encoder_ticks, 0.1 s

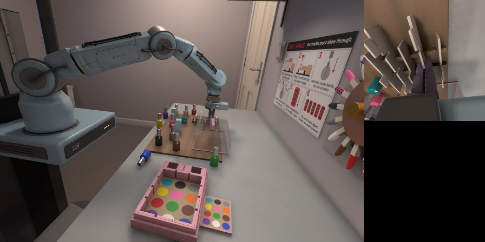R joints -27 67 18 58 -39 69 -64, 618 379 39, 0 -1 -100, 100 1 0, 2. Torso joints 495. Base. Camera 604 -494 342, -14 92 -36, 98 18 6
1745,2808,2253,2709,1604,2829,1317,2,495,0,0,2048

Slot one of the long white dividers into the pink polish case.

1746,2780,2254,2713,1604,2856,1303,0,495,0,0,2048
